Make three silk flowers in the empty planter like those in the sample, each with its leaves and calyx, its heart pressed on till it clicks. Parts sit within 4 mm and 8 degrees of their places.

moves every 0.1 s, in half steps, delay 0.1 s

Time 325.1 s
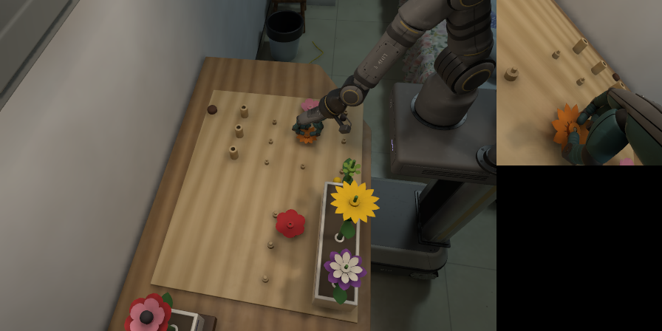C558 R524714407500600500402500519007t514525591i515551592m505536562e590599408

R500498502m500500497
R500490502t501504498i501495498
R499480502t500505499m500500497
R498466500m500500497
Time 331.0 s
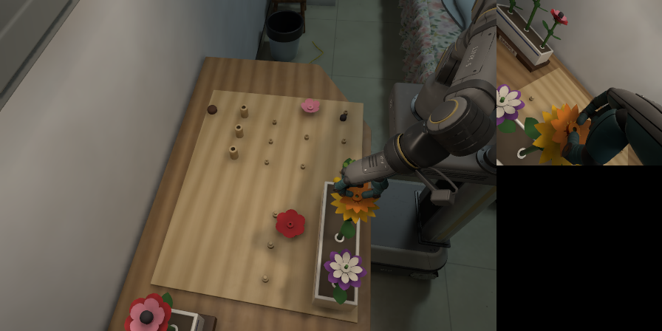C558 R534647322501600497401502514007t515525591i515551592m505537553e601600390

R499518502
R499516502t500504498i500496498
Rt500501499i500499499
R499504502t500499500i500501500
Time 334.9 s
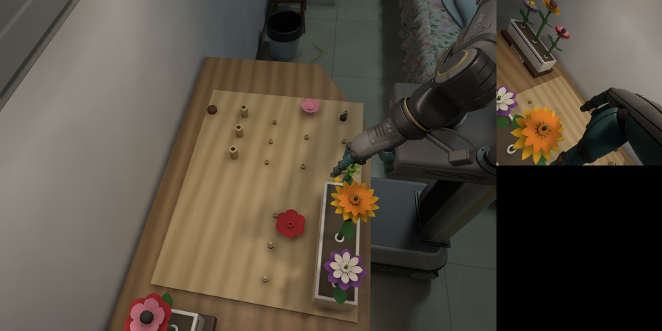C558 R536631332501600497401501490055t512493604i513585605m505537563e607595402

R495484596502450500500
R482504587502450500500
R471520575502450500500
R460538553500450500500
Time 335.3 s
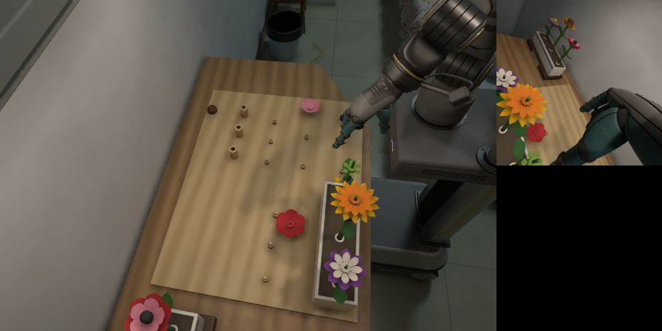C558 R536630345502600498406501465055t512493604i513585605m505536563e614594413

R451550535500450502500
R448558513500450502500
R448562498500448502500
R452562487500448502500
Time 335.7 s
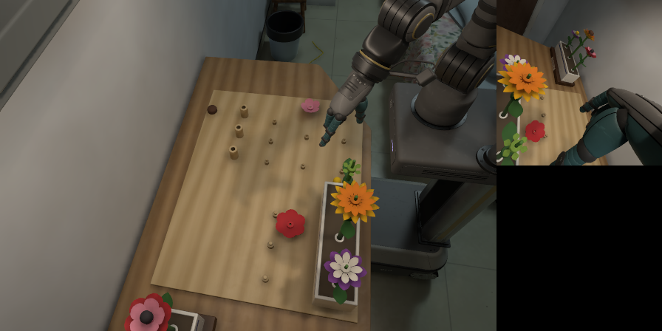C558 R528638351502600499420501440055t512493604i513585605m505536563e611594411

R454562482500450502500
R458562480500450502500
R460564479500450500500
R463566476500448500500
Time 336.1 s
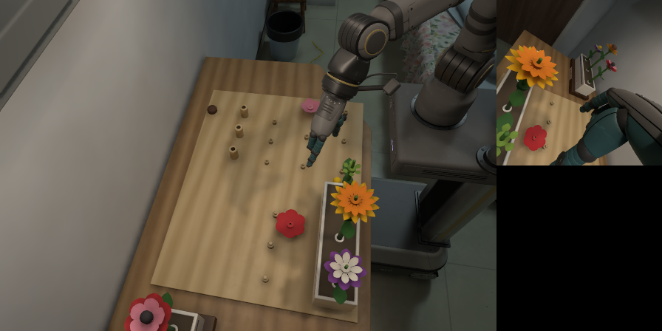C558 R520650347502600500444501417055t512493604i513585605m505536563e602596405

R465568476498448500500
R467570475499448502500
R469572477499450502500
R472574478499450502500e431544464
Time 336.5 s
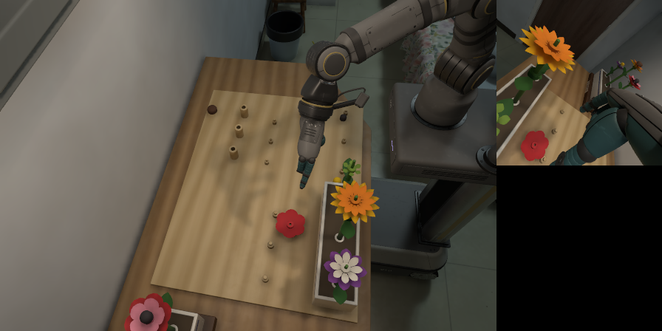C558 R514662343501600500471501404055t512493604i513585605m505536563e589601399

R474578478498450500500
R477582481498450500500
R479586481499450502500
R482594484499450502500
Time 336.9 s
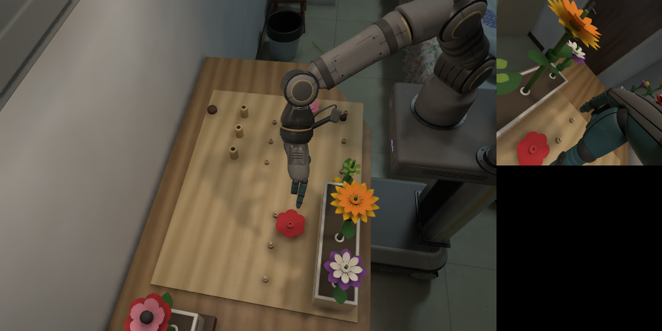C558 R510675339501600500500500400055t512493604i513585605m505536563e577610394

R484600485499450502500
R487606491500452500500
R492606494500456500500
R496590499500470500500
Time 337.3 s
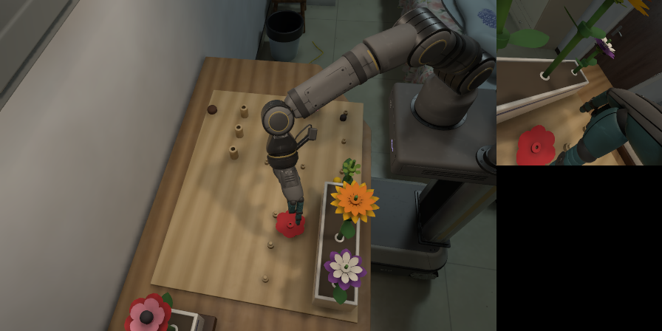C558 R508693337500600500528500404055t512493604i513585605m505536563e566623390

R498566500498482500500
R500536502
hold
hold
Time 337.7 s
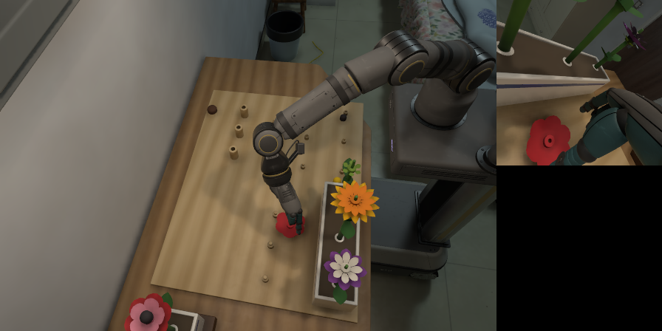C558 R507701337500600499535499406055t512493604i513585605m505536563e563629390

hold
hold
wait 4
R501512504
R501528504
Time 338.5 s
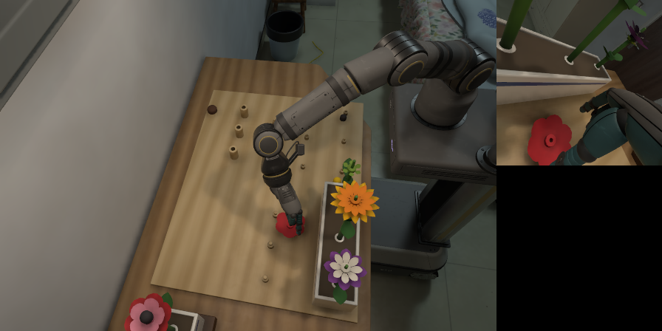C558 R507702337500600499535500406055t512493604i513585605m505536563e563629390

R501548506500502500500
R501560504
R501556504
R500544502
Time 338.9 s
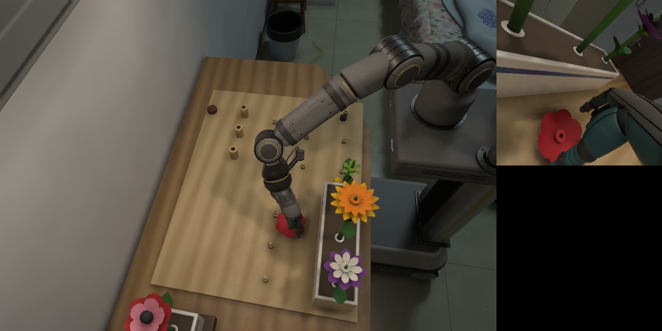C558 R508712337500600500534500406055t512493604i513585605m505536563e561632390

R500524502
hold
hold
hold
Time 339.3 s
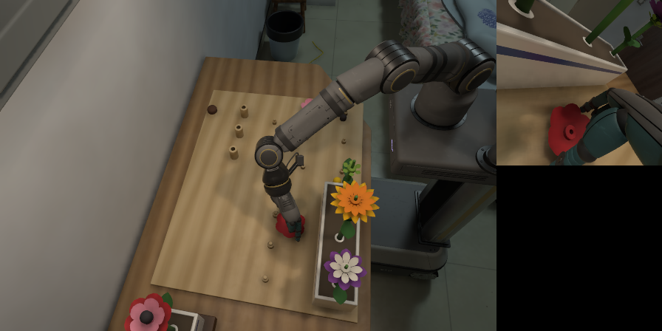C558 R508714337500600500534500406055t512494604i513585605m505536563e561634389

Rt500503500i500498500
Rt500508500i500492500
Rt500512500i500489500
Rt500511500i500489500
Rt500501500i500499500m500500499
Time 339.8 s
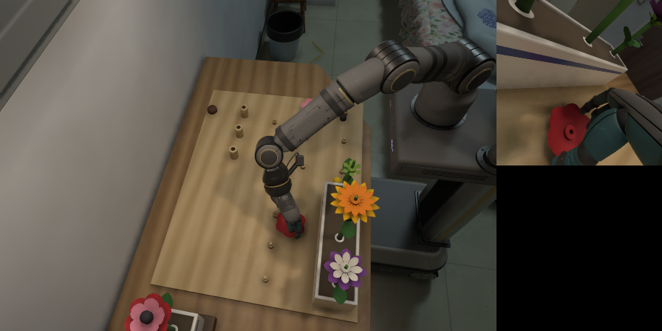C558 R508714337500600500534500406044t512500604i513578605m505536563e561634389

Rt500502501i500498501m500500498
R500496502m500500497
R500488502t500506501i500494501
R500478502i500494500m500500497
